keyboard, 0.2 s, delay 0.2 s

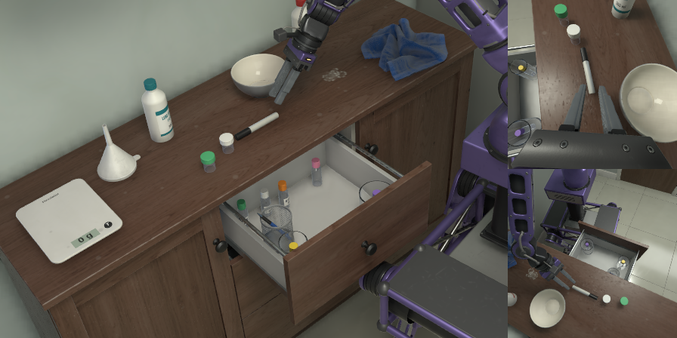R -59 1090 1482, -53 82 -21, -37 0 93, 24. Camera 1372, -7 66 74, 99 11 0

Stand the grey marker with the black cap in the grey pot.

> a8 f20 s4 z18
